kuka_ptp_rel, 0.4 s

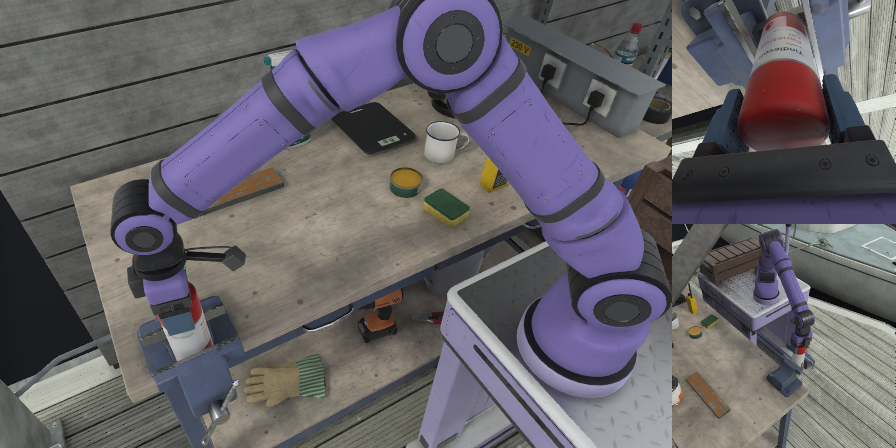R joints 42 37 22 91 -16 55 -5, 821 -371 1110, 0 -1 -100, 17 99 0, 64. Camera 831 146 1737, -35 -62 -70, -87 49 0

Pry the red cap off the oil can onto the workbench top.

PTP_REL {A1 3.56, A2 1.63, A3 3.06, A4 -2.47, A5 5.32, A6 4.01, A7 -4.41}
GRIP(54.6)
